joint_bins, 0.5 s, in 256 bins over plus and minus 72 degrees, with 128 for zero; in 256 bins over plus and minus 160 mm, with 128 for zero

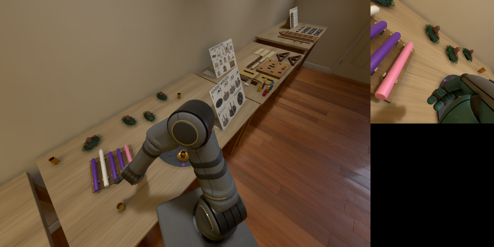R joints -6 28 43 131 89 -47 -48, 372 209 101, 0 0 -100, 98 -21 0, 47, tips 13 9 104, 17 69 105, 3 69 105. Torso joints 594. Base. Head -22 48. Camera 13 130 765, 62 -25 -74, -37 -93 0

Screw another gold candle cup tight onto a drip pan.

104 144 136 121 117 119 126 151 128 128 128 128 128 128 128 128 128 128 128 128 128 128 128
